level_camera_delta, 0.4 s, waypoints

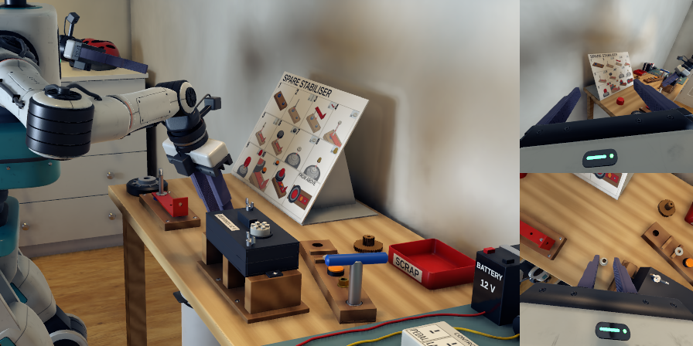R -66 478 1365, 30 90 31, 72 0 -70, 34. L -333 290 1980, 93 17 -34, -29 -24 -93, 128. Base. Camera 560, 0 28 96, 100 -2 0

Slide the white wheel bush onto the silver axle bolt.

R503548508500501500500 L500500500 B500500500
